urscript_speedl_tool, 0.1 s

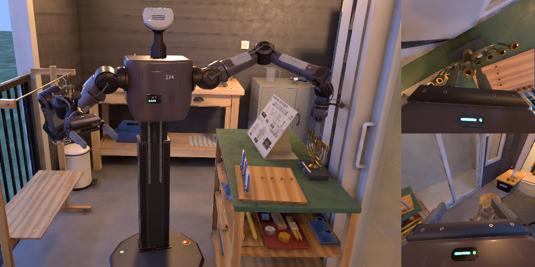R -313 401 1063, 73 34 -59, -62 -3 -78, 110. L 580 517 1570, 2 100 -3, -49 -1 -87, 38. Base. Camera 725, 1 33 95, 100 -4 0

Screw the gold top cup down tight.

speedl(in_tool([0.000, 0.000, 0.000, 0.00, 0.00, 0.00]), a=5) # right
rq_move(0) # right
speedl(in_tool([0.000, 0.000, 0.000, 0.00, 0.00, 0.00]), a=5) # left
rq_move(208) # left
set_base([0.000, 0.000, 0.00])
